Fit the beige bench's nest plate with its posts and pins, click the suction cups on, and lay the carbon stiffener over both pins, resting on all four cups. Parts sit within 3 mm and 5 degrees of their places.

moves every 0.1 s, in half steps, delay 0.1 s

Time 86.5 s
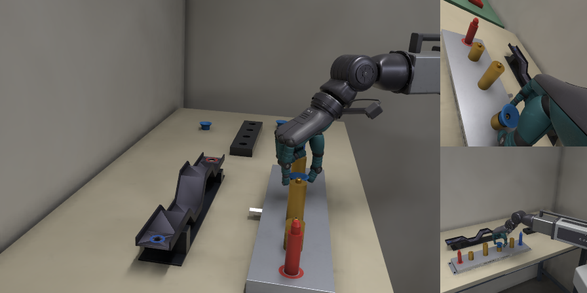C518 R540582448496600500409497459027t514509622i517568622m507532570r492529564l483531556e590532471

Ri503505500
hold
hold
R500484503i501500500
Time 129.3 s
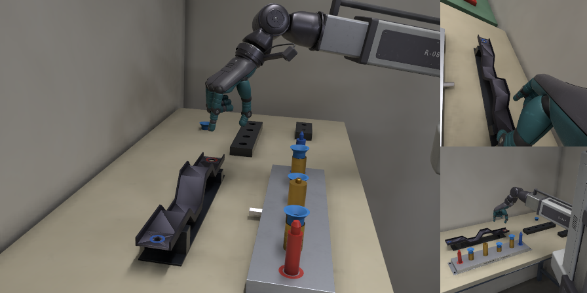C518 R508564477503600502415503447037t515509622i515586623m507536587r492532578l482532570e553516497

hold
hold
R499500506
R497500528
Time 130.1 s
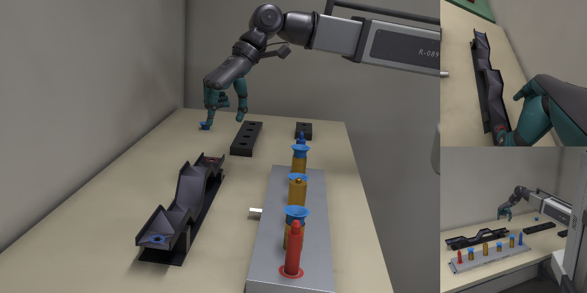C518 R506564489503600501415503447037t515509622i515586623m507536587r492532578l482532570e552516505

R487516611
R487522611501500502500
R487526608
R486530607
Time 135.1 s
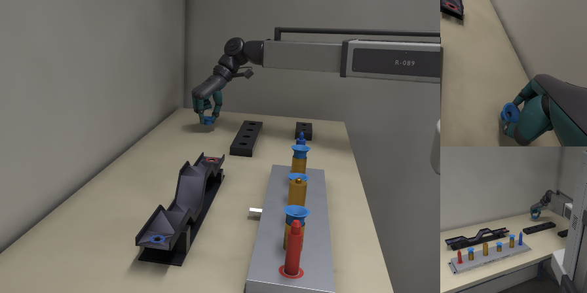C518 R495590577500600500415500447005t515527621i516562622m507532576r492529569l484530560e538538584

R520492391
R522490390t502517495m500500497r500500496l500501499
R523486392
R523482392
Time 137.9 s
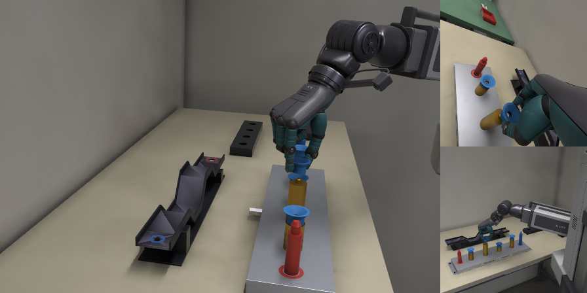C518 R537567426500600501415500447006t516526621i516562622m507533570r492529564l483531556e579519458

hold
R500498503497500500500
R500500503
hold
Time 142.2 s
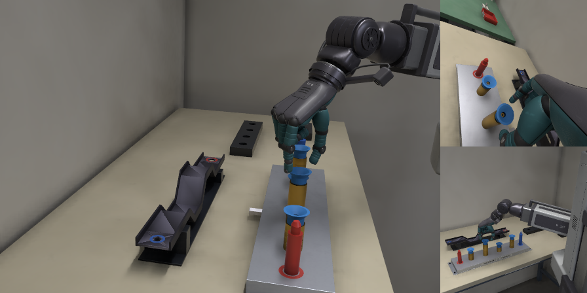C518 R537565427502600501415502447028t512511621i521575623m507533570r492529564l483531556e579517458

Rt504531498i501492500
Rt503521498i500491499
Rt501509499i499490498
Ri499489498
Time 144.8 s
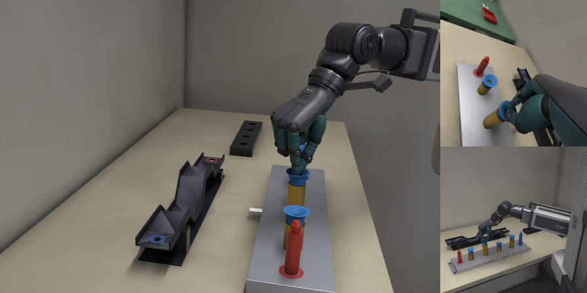C518 R537568427502600501415502447000t517545620i521557622m507533570r492529564l483531556e579520458

Ri499497499
Rt497496501i499494498
hold
R500496503502500499500t499498501i500499500r500500499
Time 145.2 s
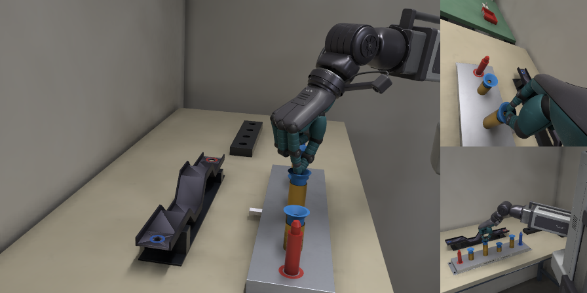C518 R537568427502600501415502447000t516541620i521552620m507532570r492529564l483531556e579520458

R500480503t501500500i500501500
R501466504t501499500i499505502m500500504r500500503l500500502
R501474504t501494501i498509502m500502509l500500505
Rt500489501i498512502m500503510r499501509l500501510
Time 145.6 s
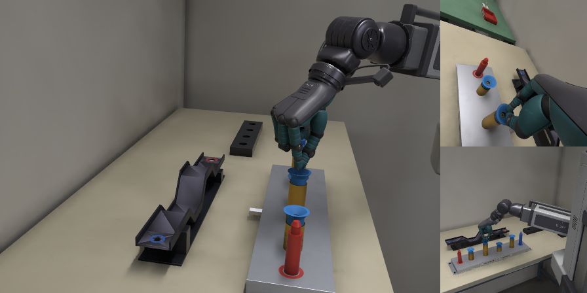C518 R537565427502600501415503447000t515539620i521553621m507532570r492529565l483531557e579517457

Rt500486502i497513502m500503509l500501506
Rt500486501i497513501m499502508
R500498503t500487500i497512500m499501506r500501503l500500505
R500494503t500487500i498512500r500501503l500500505
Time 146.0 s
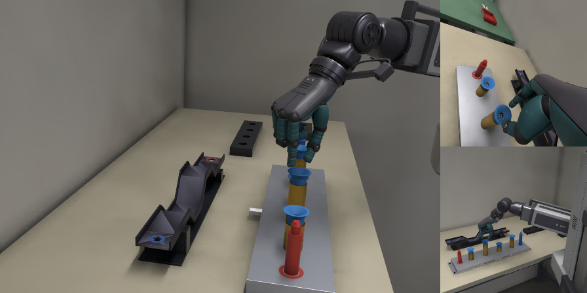C518 R537564427502600501415503447011t515526622i518568623m507535582r491530573l482531564e579516458

R500480503t500488500i499511500m500501502r500501503e499482498
R500464503t500489500i499511499r500501502e499466498
R500450503t499494500l500501502e499452498
R500444503t500498500e497448497
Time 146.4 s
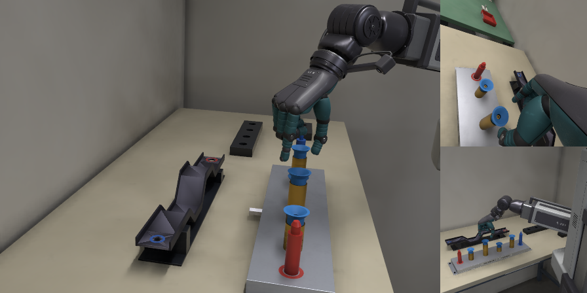C518 R537559427502600501415503447033t515511622i516582623m506536586r491531577l482531569e579512458

R498446501i500501500e497448497
R498452501e497454497
R500456503e499456498
R500462503e500462500
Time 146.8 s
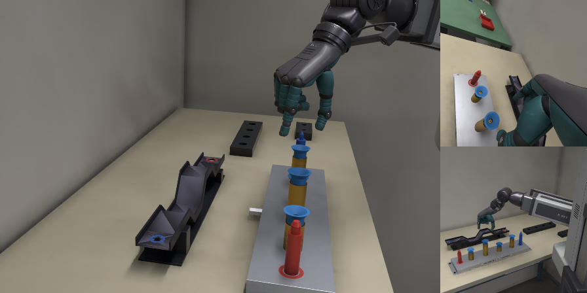C518 R537549427502600502415503447037t515509622i515586623m506537587r491531578l482532570e579501457

R500476503e499476498
hold
hold
hold
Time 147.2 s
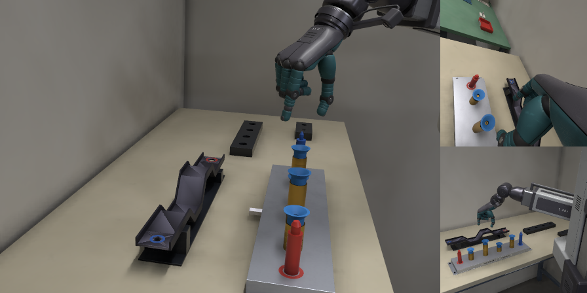C518 R537543427502600501415503447037t515509622i515586623m506537587r491531578l482532570e579496457

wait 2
Ri500501500m500500501
Rt500496500i501505499m500505507r500501503l500501502
Rt499489501i502512498m498519526r498508523l499506515
Rt499484501i504515497m498547535r495536542l494525531
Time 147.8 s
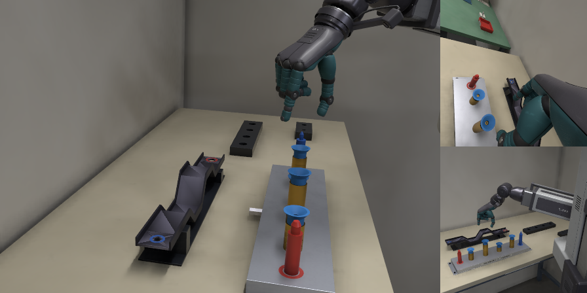C518 R537544427502600501415503447039t515508622i516587623m506537588r491532579l482532570e579496457

Rt500485500i505512497m498556527r497564537l491553530
Ri504507498m500543511r498564518l491558515
Rm500525500l496542500
Rm500513499l499522494
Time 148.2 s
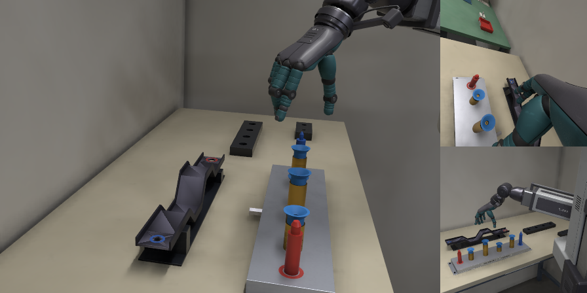C518 R537544427502600501415503447091t515491623i521602619m504592624r487588623l473579605e579496457

Rr500506498l500509496
R497498505500494500500t500503499i500497501m500494500r500499499l500501500
R490498510498486501500t500507500i500494502m500494500r500494500
R484498515498476504500t500510500i500491503r500490500l500497502
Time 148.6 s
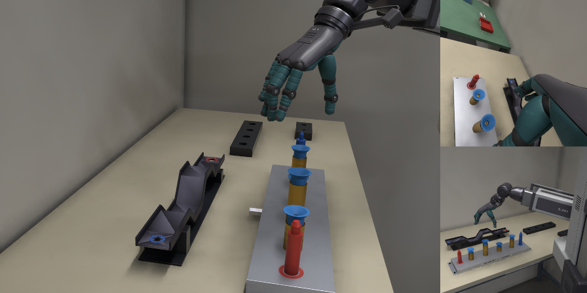C518 R537543427502600502416503446093t515490622i521603619m504603623r487605620l472600599e579496458

R478498518499468506500t500505500i500496501m500496500r500496500l500496502
R477500519501464504500t500504500i500496501r500497500
R475500520501462504500t500504500r500498500
R475502520499462506500t500513500i500493501m500496500
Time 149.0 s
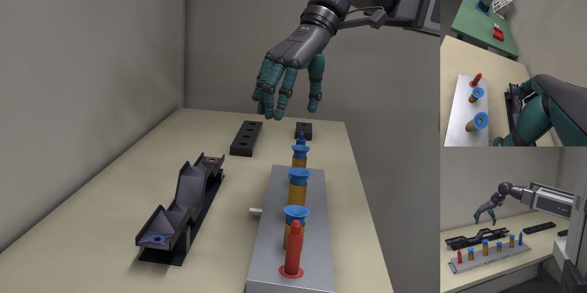C518 R533543430499600502429500429082t515499622i521596621m504595623r487597620l472595602e573496463

R475506520499462506500t499500500i499500500m500499500
R475510520502462506500t500498500i500501500
R475512520504462505500
R475516520504462505500m500501500
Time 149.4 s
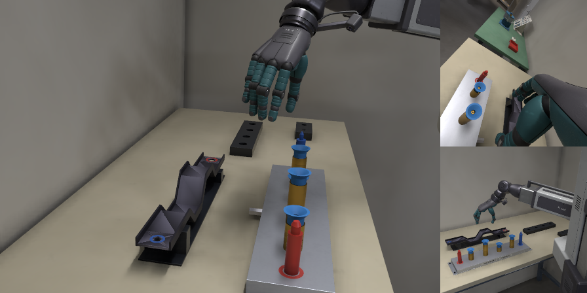C518 R528545433494600501451498413075t515503622i521593622m504593623r487594620l472594602e564498469

R475520520504462505500
R475522517504462505500
R475524520504462505500
R475526520505462503500
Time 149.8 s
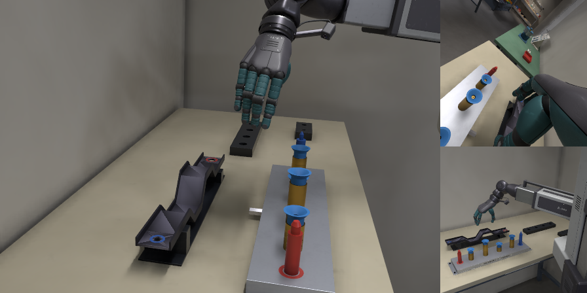C518 R523549437490600502478500403078t515501622i521594622m504594623r487594620l472594602e554500472

R475526520505464503500
R474528519507464502500
R477530519507462502500
R475530520507462502500
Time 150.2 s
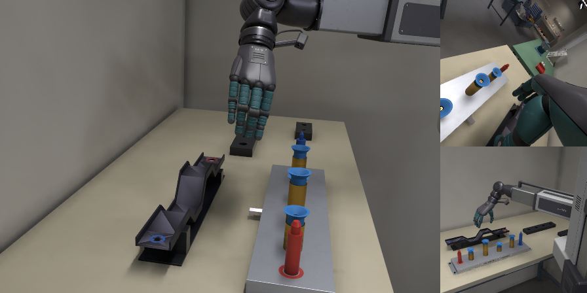C518 R517555440487599503505503400078t515501622i521594622m504594623r487594620l472594602e543504474

R475528520507462502500
R474528519507462502500
R475528517508462501500
R474526519508464501500
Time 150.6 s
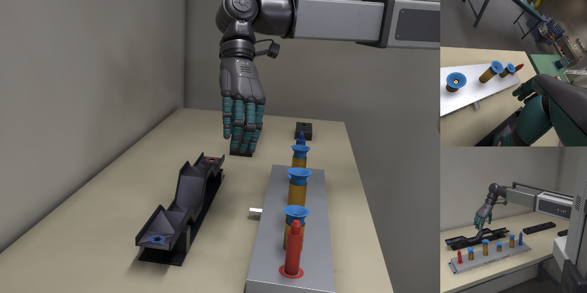C518 R512561444484599503532508406078t515501622i521594622m504594623r487594620l472594602e532509474

R474526519508464501500
R475524520507462499500
R477522519507462499500
R474520519507462499500
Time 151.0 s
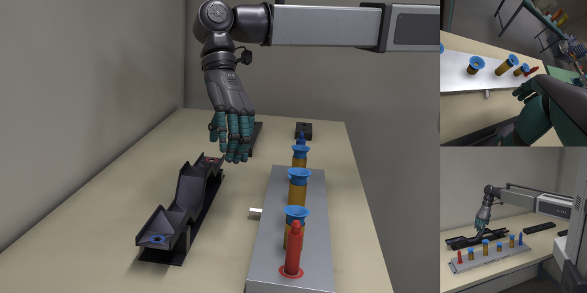C518 R507567447483598504556513418078t515501622i521594622m504594623r487594620l472594602e521512472

R474516519507462499500
R474514519509462498500
R475510517507464497500
R475506517506464498500
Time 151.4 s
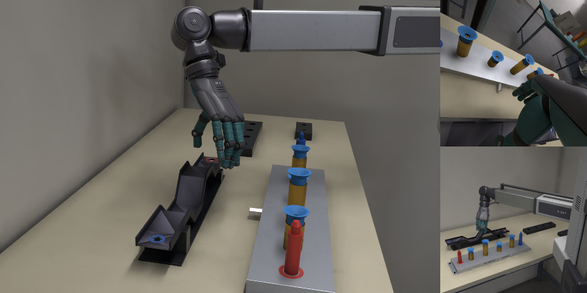C518 R502571451483598504577516438078t515501622i521594622m504594623r487594620l472594602e511515469

R474504519506462498500
R475504520506462498500
R474504519505462496500
R477508516505466496500
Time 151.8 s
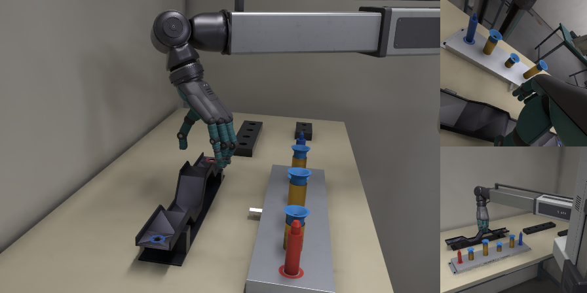C518 R497572454483599504591517462078t515501622i521594622m504594623r487594620l472594602e503516466

R482514512505474496500
R490516510503482497500
R495508507
hold
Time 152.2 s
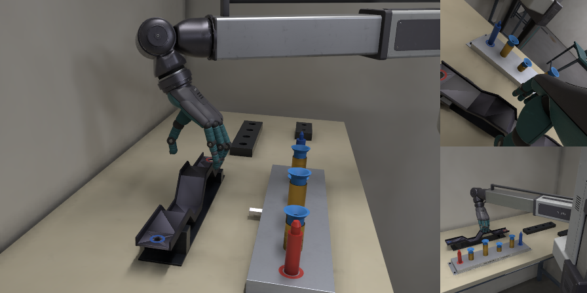C518 R493575457486599503597515481078t515501622i521594622m504594623r487594620l472594602e497519464

hold
hold
R501514502t500503500i500497501m500496500r500498500l501497501
R501530502499502498500t500504500i500495501m500495500r500496500l501496502
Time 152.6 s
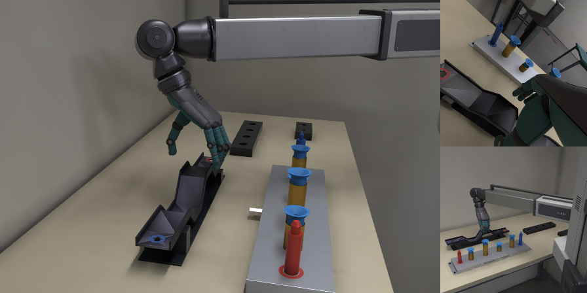C518 R493575457485599503597515482077t515501622i521594622m504594623r487594620l472594602e497519463

R501534502t500504500m500495500
R500530503t500503500i500495501m500495500r500496500
R500522503t500503500i500495500m500495500r500496500l500497501
R500514503i500495500m500495500r500496500l500496501
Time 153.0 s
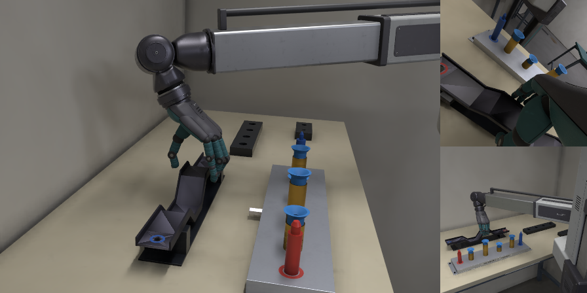C518 R493582457486599503597514481067t515506622i521588623m504588623r487590620l472590604e497525464

Rt499503500m500495500r500496500
Rt499503500i500495500m500495500r500496500
Rt500503500i500494500m500495500r500496500l500501500
Rt500503500i500494500m500495500r500496500l500502500
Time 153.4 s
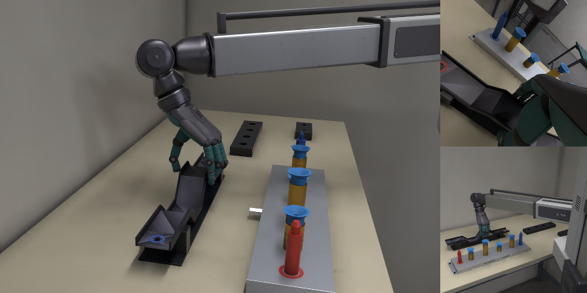C518 R493583457486599503597514481057t515510622i521582623m504582623r488585620l472587605e496526464

Rt500504500i500495500m500501500r500496500l500501500
Rt500504500i500495500r500495500l500497501
Rt500506499i500497500m500498500r500493500l500494502
Rt501517497i499491499m500493499r500493500l500492502
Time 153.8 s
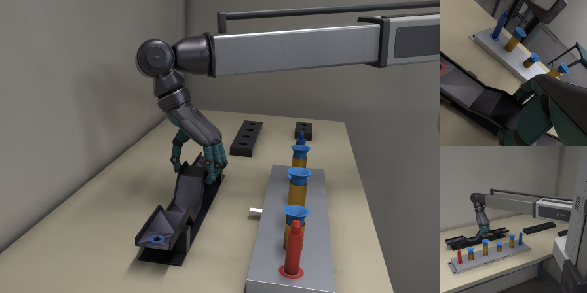C518 R493583457486599503597514481053t515512623i521578623m504581623r488579620l472586605e497526464

Rt502528493i499485498m500490498r500496499l500490502
Rt502530492i499483497r500495499
Rt502531492i500482497m500490498l500495501
Ri500481497l500496500
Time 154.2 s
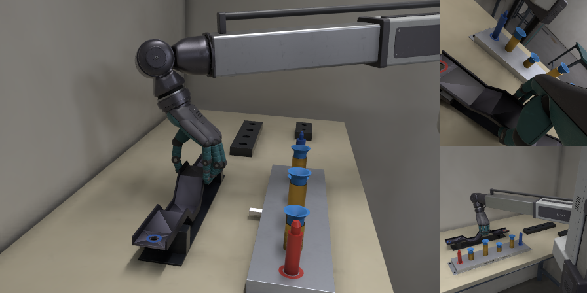C518 R493583457486599503597514481048t516514622i521578623m504578623r487578620l472576607e496526464

hold
hold
R501470502
R501440502500502500500
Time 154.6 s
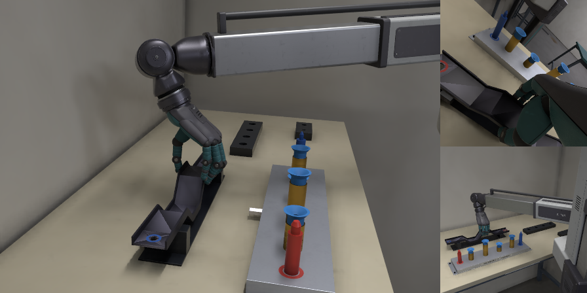C518 R493583457486599503597514481048t516514622i521577623m504578623r487578620l472573607e497526464

R503416500500510500500
R504410499498520501500
R507424497497530503500
R512448496497538503500
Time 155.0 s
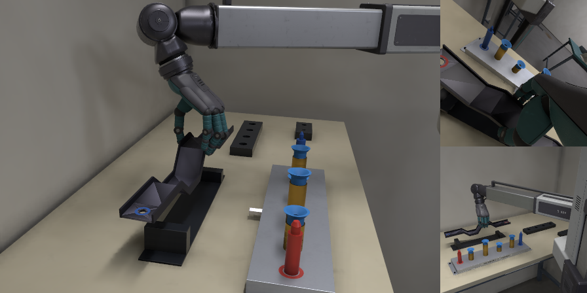C518 R494566456486599504595515472048t516514622i521577623m504578623r487578619l472573607e498513465

R512468496497540503500t500530491m501490498
R512474496495540504500
R512480496495540504500
R512482496495540504500
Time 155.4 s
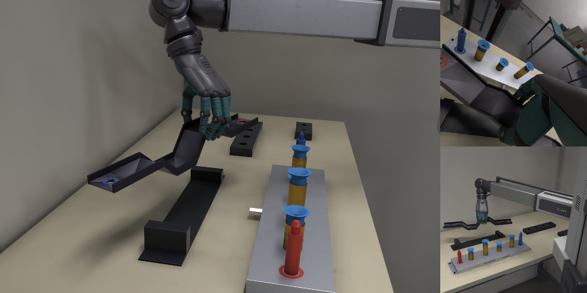C518 R496559455485599506582516446048t516514622i521577623m504578623r487578619l472573607e503506469

R511484494495540504500
R511484494495540504500
R512486496494538502500
R512488496494538502500
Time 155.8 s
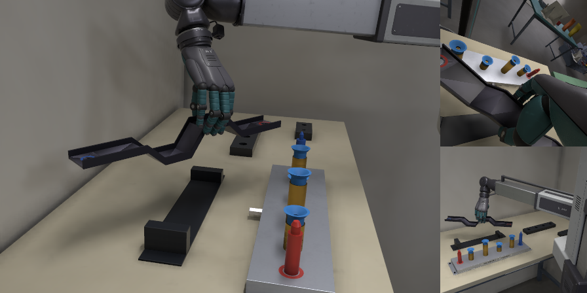C518 R498556453485598509563517424048t516514622i521577623m504578623r487578620l472573607e510503473

R512490496494540502500
R513490494495540504500
R513492494495540504500
R512492493494538502500
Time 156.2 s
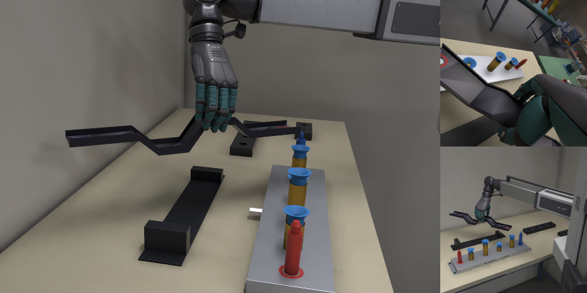C518 R501555451486598510538515409048t516514622i521577623m504578623r487578620l472573607e518502476

R512494493494538502500
R513494494494540502500
R513494494496540501500
R513494494496538501500t499530491m500489497r501495499
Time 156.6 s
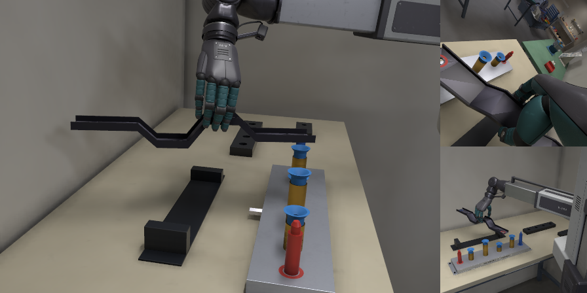C518 R504554450488599510510512401048t516514622i521577623m504578623r487578620l472573607e527501477

R513496494496538501500
R515496493496540501500
R515496493496540501500
R513496494496540501500
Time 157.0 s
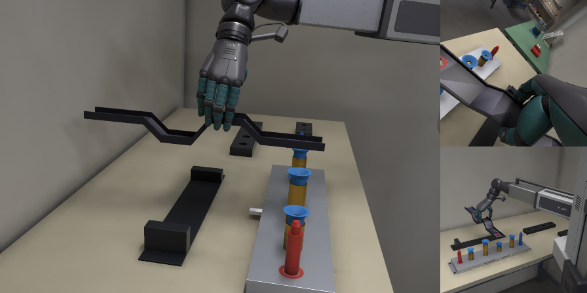C518 R507553448491599511482509402048t515514622i521577623m504578623r488578619l472573607e536502477

R515498493496540501500
R515498493497538500500
R517498492497538500500
R514498492496540498500
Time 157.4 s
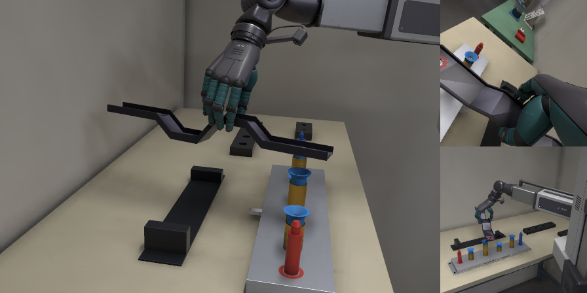C518 R510553446495599511455507411048t515514622i521577623m504578623r488578619l472573607e545502474

R515498490497540497500
R517498492499540498500
R518498491499540498500
R518498491499540498500
